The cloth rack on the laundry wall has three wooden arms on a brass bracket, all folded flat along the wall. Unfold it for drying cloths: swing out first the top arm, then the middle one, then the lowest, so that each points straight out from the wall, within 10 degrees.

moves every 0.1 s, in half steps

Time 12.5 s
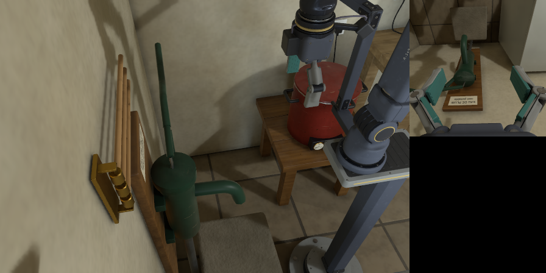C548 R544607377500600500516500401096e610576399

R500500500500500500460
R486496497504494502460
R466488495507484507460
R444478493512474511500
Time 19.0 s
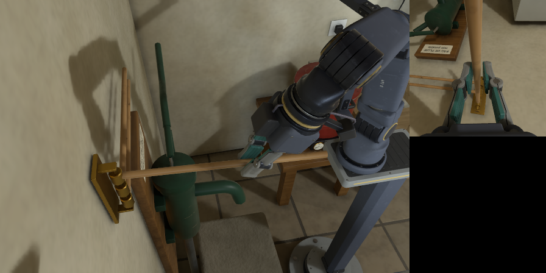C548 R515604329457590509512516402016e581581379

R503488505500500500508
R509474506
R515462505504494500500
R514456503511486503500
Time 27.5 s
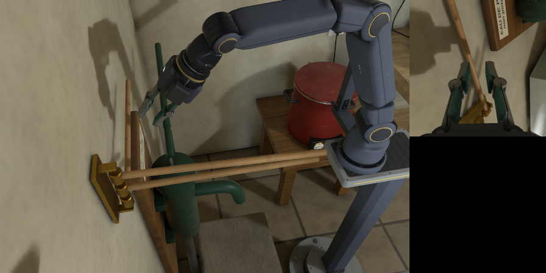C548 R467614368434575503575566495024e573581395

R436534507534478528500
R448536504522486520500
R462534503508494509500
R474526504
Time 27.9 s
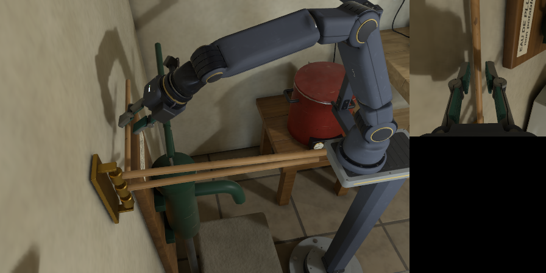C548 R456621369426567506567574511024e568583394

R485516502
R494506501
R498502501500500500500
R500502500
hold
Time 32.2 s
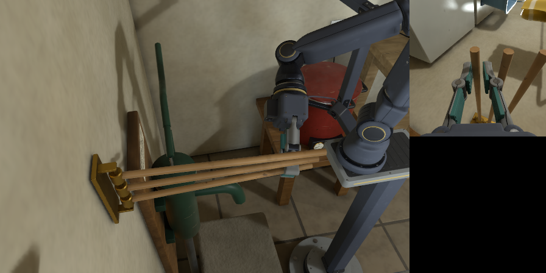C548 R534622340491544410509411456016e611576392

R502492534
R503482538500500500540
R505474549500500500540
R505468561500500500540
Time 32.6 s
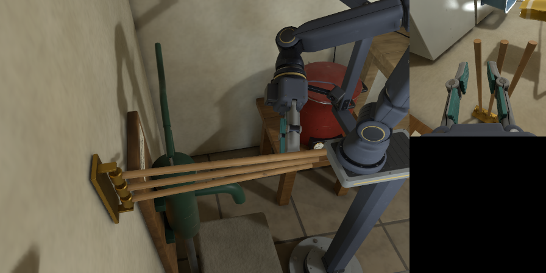C548 R535618349491544410509411456034e613576391

R506460562500498500540
R505456561500498500540
R504462547502500499540
R501470532500500500536
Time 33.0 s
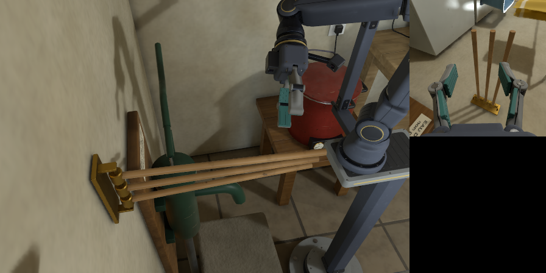C548 R537609361491544411509411455069e613576391

R501484516
R500496504
hold
hold
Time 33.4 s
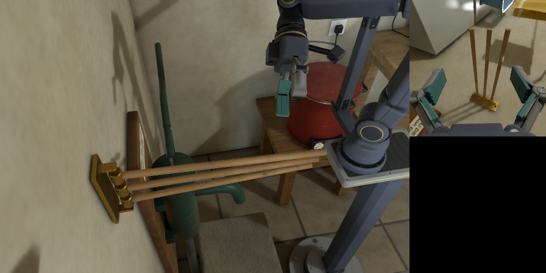C548 R537607364491544411510411455096e613576392

hold
hold
hold
hold
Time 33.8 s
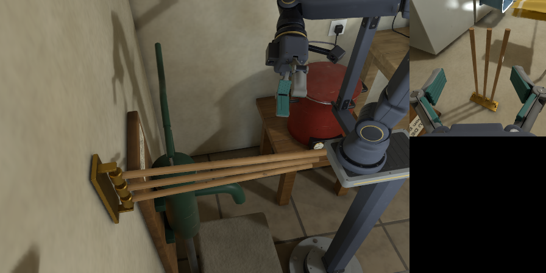C548 R537607364491544410510411456096e613576392

hold
hold
hold
hold
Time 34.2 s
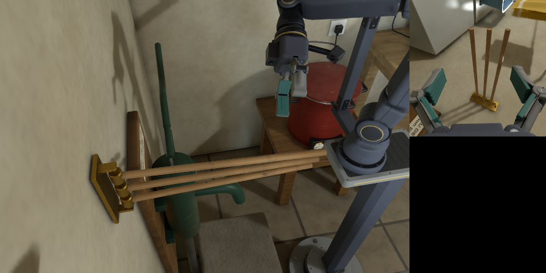C548 R537607364491544410510411456096e613576392

done
